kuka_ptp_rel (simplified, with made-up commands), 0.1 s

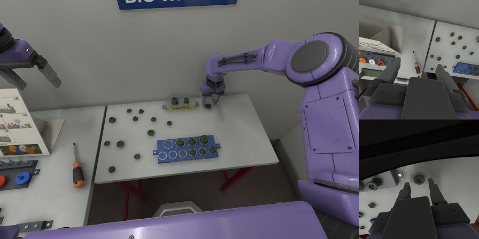R joints 115 12 24 73 -19 -59 39, 596 -198 43, 0 0 -100, 1 -100 0, 48. L joints 151 -4 -27 86 41 -83 -5, 521 386 292, 0 0 -100, 0 -100 0, 94. Torso joints 733. Base. Head -6 57. Camera 120 -7 636, 55 -6 -83, -10 -99 0

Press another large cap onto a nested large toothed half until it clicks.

R: PTP_REL {A1 0.11, A2 0.01, A3 -0.02, A4 0.16, A5 -0.05, A6 0.07, A7 0.04}
L: PTP_REL {A1 0.09, A2 -0.01, A3 -0.02, A4 0.11, A5 -0.01, A6 0.04, A7 -0.06}
